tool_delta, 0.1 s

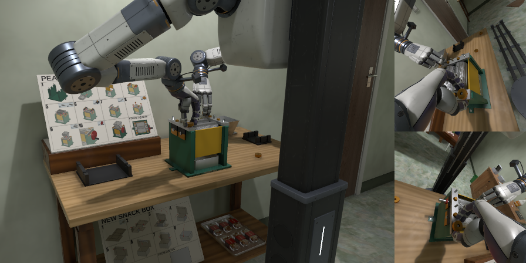R 38 283 1289, -1 100 0, 12 0 -99, 31, tips 15 24 124, 24 69 126, 6 70 125, -10 41 65, -21 39 59. L -23 283 1100, 0 100 -1, -55 0 -83, 31, tips 14 -24 124, 24 -70 126, 7 -71 126, -10 -40 66, -21 -39 60. Base. Camera 1261, 0 28 96, 100 -1 0

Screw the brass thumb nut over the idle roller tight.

R501499501500501441501t500500500i500501500m500500500r500499500l500500500 L499499500500499443501t500499500i500500500m500500500r500500500l500500500 B500500500
